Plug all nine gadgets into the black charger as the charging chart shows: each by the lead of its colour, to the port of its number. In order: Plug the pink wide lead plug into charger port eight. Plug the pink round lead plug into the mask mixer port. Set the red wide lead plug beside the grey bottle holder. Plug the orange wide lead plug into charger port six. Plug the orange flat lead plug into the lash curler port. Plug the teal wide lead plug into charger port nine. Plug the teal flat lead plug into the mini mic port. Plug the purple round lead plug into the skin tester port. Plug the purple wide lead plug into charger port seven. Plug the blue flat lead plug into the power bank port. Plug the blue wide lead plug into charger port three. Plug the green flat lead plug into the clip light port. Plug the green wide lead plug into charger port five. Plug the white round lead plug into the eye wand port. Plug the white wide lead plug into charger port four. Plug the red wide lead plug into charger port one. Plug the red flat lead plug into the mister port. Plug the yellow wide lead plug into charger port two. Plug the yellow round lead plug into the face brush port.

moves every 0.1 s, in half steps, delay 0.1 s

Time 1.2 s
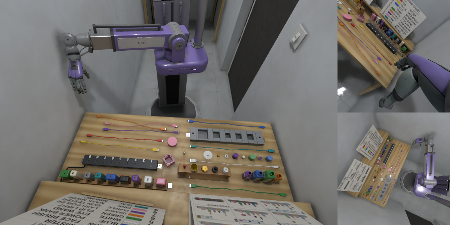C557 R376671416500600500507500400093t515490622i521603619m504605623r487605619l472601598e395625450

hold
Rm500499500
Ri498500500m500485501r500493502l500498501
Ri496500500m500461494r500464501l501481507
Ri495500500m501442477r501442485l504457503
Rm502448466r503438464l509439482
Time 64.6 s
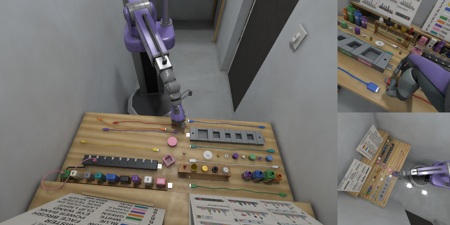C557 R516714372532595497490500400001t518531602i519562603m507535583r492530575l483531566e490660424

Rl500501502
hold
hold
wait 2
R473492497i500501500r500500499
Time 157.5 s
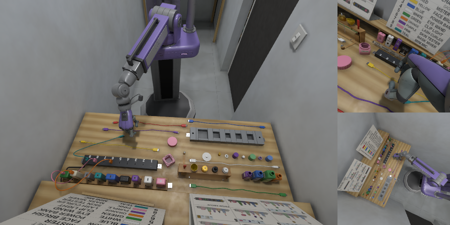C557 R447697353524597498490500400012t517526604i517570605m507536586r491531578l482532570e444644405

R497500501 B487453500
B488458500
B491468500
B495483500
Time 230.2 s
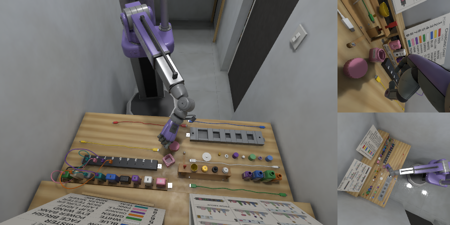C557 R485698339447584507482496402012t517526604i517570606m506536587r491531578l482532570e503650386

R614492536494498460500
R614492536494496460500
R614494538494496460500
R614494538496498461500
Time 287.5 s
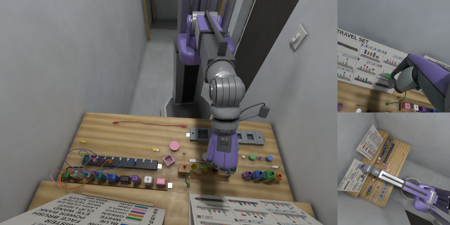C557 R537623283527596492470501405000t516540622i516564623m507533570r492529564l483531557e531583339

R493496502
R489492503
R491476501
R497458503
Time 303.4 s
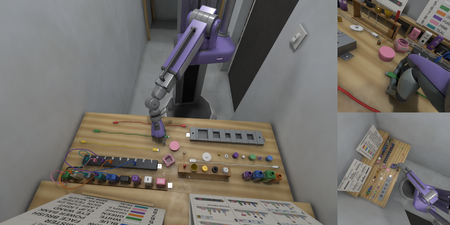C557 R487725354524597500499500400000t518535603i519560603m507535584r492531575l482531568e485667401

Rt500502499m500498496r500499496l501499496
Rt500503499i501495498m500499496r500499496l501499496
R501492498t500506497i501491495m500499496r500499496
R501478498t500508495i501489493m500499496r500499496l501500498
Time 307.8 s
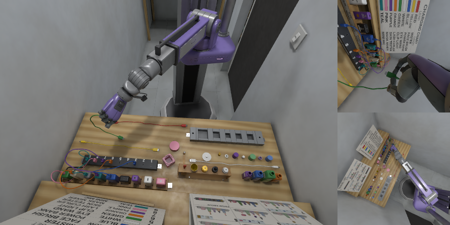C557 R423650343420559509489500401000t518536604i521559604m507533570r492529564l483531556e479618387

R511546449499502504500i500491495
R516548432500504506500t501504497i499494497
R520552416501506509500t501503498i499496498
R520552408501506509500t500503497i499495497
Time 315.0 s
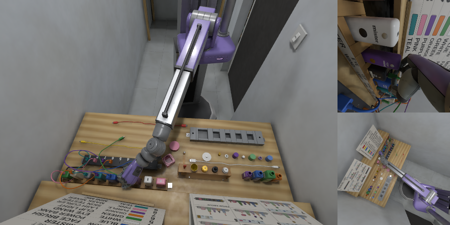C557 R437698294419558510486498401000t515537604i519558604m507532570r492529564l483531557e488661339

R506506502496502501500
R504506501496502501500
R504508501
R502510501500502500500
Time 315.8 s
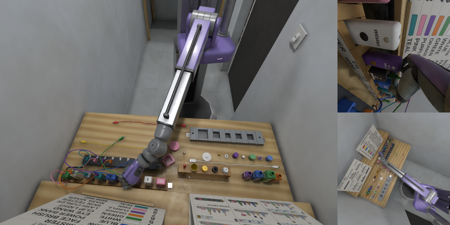C557 R437699294419557510484495401000t515537604i519558604m507532570r492529564l483531557e489662339

R499510502500502500500
R497512501498504499500
R497514501499504497500
R497516501499504497500
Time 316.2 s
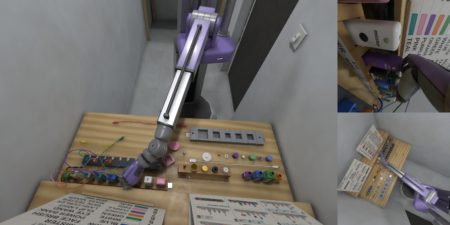C557 R437699294419558511483494402000t515537604i519559604m507532570r492529564l483531556e489663339

R497516501499504497500
R497518501499504497500t506521484i505478482
hold
R496516501500502500500
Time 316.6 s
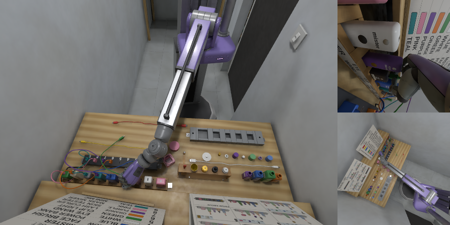C557 R438700294421559512480493402000t514537603i519559604m507532570r492529564l483531556e489663338

hold
hold
hold
R499504502
R499498502
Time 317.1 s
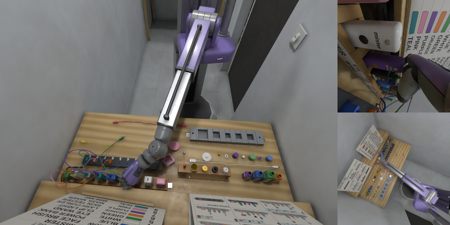C557 R437700294421560513479493402000t514537603i519559604m507532570r492529564l483531556e489663338

R500496500
R500494500t506522485l500500501
Rt504516489i503484488m500500504r500500502l500500502
R501496503t502503497i500498497m500501511r500499506l500500505
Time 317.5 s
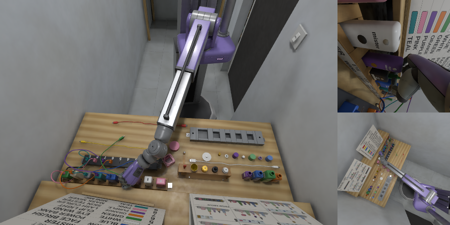C557 R437700294421560513479494402000t516537604i519558604m507532570r492529564l483531556e489662338

Rt501493500i498508501m500502511r499501509l500501512
Rt501491501i498509501m500503509l500501508
Rt501490502i498509501m500502505r500501505
Rt501495500i499504501r500501503l500501502
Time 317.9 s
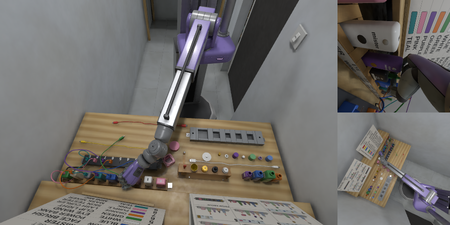C557 R437700294421559513479494402000t517534604i518563604m507534580r492529572l482531564e490662338

Rt501499499m499501503r500501503l500501502
R502496501i500499500m499501503r500502503l500501505
R506488500
R513476500m500501502r500501501
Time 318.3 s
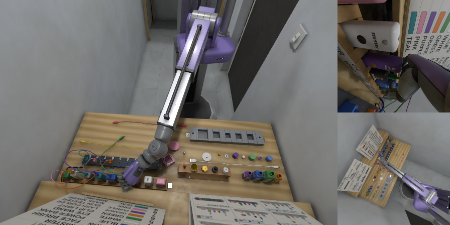C557 R438699294421559513479493402009t518527604i517569605m506536585r492531577l482532568e490662338

R522462499
R526454498
R519468500
R506486500
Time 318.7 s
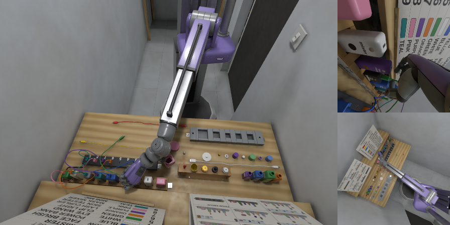C557 R442692293421559513479493402009t518528604i517568605m506536586r492532578l482532570e493656338

hold
hold
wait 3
R499500502
hold
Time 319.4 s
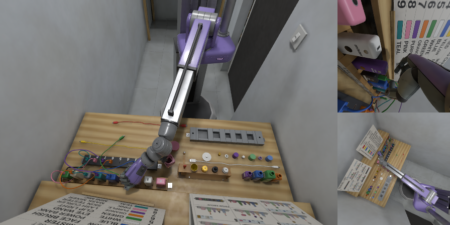C557 R442691293421559513479493402009t518528604i517568605m506536586r492532578l482532570e494655338

hold
hold
R488510504500490500500
R477524507502482501500
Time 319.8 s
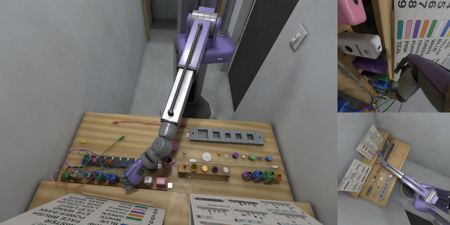C557 R442691293420559512480493402009t518528604i517568605m506536586r492532578l482532570e494655338

R474528508502486501500
R480524504
R487518502500498500500
R492512504
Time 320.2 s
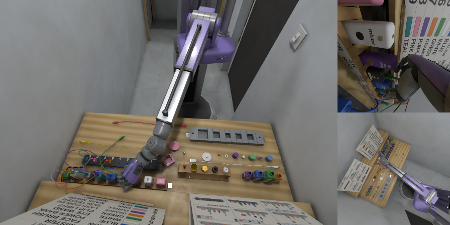C557 R437697294419559506488495401009t518528604i517568605m506536586r492532578l482532570e488660341

R497504503
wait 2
Rt500503500i501497499
Rt500504500i501495499
Rt500504500
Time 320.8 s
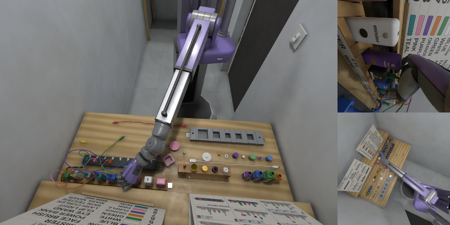C557 R437699294419559506489495401009t518528604i518568605m506536586r492532578l482532570e487661342

Ri500496500
Rt499502500i500496500
Ri500496500
Rt500502500i501495499
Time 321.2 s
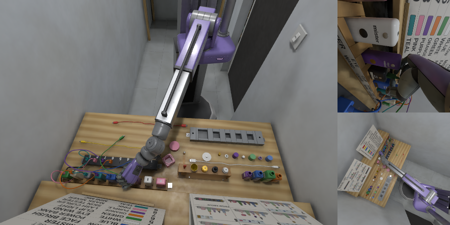C557 R437699294419559506489495401002t518532604i518562605m506536586r492532578l482532570e487661342

Rt500503500i501495499
Ri500500499
Rt501507496i501492495m500499498r500499498l501500499
Rt502516490i503484489m500498496r500499496l501499496
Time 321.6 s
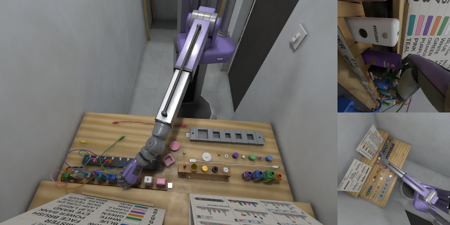C557 R437699294419559506489495401000t517534604i519559605m506536586r492532578l482532570e487661342

Rt503521485i505479483
Rt503521486i505481485m500498496r500499496l502499496
Rt503523485i504480485m500498496r500499496l502500496
Rt503523484m500499496r500499496l502500496
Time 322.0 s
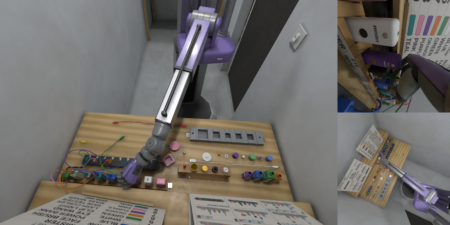C557 R437699294419559506489495401000t517535604i519557603m506535583r492531575l482531567e487661342

Rm500499496r500499496l501499496
Ri505480484m500499496r500499496l500499496
R496498501506500494500m500499496r500499496l500499496
R491498497519502481500m500499496r500499496
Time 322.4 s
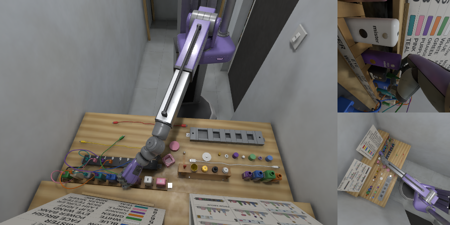C557 R437698294419559506489495401000t517536604i519558604m506533578r492529571l484530561e487661341

R491502495522502478500m501499496r500499496l500501498
R497508497513502487500m500499496r500500496
R497512501503504497500
R497518501500506500500t504522483m500501498r500500497l500500499
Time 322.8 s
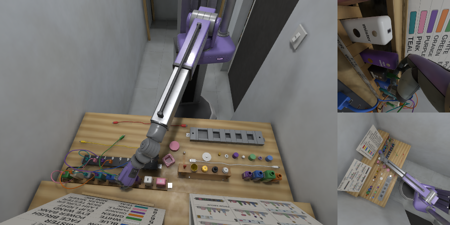C557 R436699293427567514487508401000t517536604i519558603m507532573r492528566l483531557e483656336

R496518501500506500500
R495518503
hold
hold
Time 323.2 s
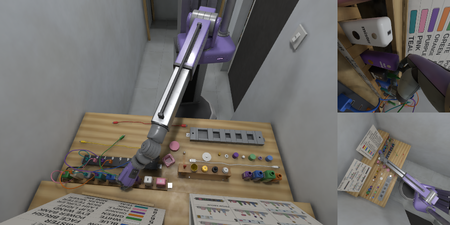C557 R436699293427567516484507401000t516536604i519558603m507533571r492528564l483531556e483656335

hold
R496508501500500500500
R497502501
R497496501500500500500
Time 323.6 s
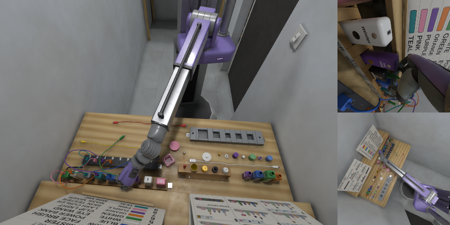C557 R436699293428567516484507401000t517536604i519558603m507533571r492528564l483531556e483656336

R499494502t503518489i504484489m500500499
Rt500506497i501494497m500500499
Rt499500500i500500499m500500501r500500501
Rt499499499i500501499m500500501r500500501
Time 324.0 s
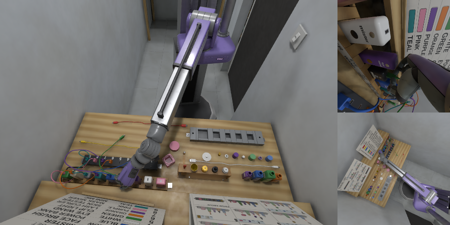C557 R436699293428567516484507401000t518536605i519558604m507533570r492528564l483531556e483655336

Rt500499499i500500499r500500499
Rt500498499i500500499r500500499
Rt500497500i500502500
Rt499493499i499506501m500501503r500500503l500500503
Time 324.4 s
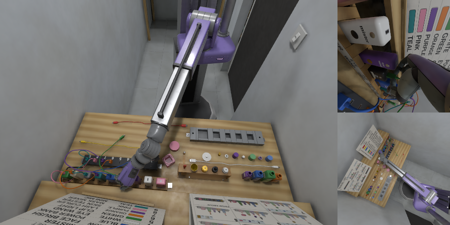C557 R436699293428567516484507401000t517534605i519560603m507533571r492528565l483531556e483655336

Rt500492500i499508502m500499507l500500509
Rt500496500i499505502m499502510r499502507l500500507
R501496503t501500500m500501505r499501506l499501509
R506486500m499503508
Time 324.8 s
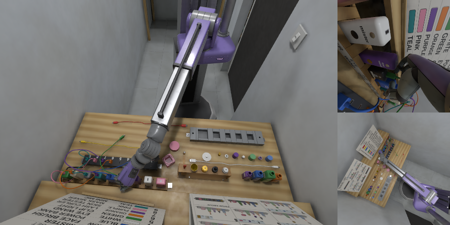C557 R436699293428567516484507401008t517527604i518568605m507533579r492529571l483531563e483655336

R513474498m500503507r500501503l500501505
R520460498r500501503l501501504
R522450497r500501503
R515464499r500501502
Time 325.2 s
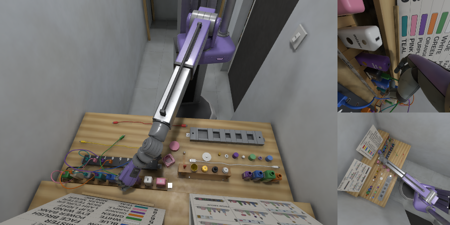C557 R438694293428567516485507401008t518528604i518568606m507536585r492530575l482531568e486651336

R506486500l500501502
hold
hold
R522488511t500499500
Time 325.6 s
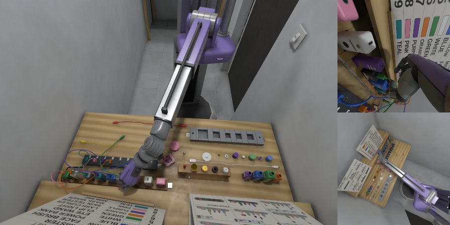C557 R440689292428567516484507401008t518528604i518568606m507536586r492531578l482532570e488647335

R547478522501496496500
R574474537504486482500
R589476551507478466500
R592480558510470457500
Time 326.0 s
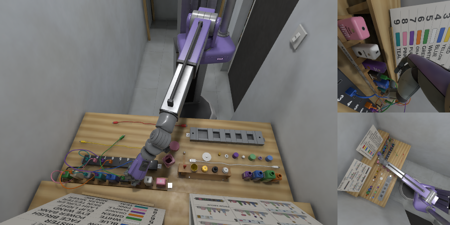C557 R452686298433573513492510401009t518528604i518568606m507536586r492531578l482532571e493643341

R587486556511466453500
R581492554513464449500
R575498552513464447500
R572500549511464447500
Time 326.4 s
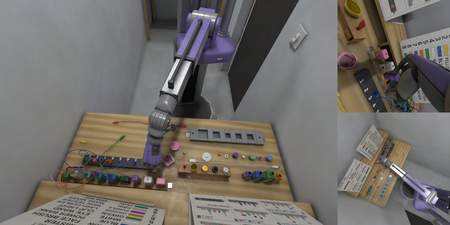C557 R470684308454589507517516403009t518527604i518568606m507536586r492531578l482532571e494632354

R572502549511464447500
R573506552513464447500
R577510555513464447500
R582516559513466449500
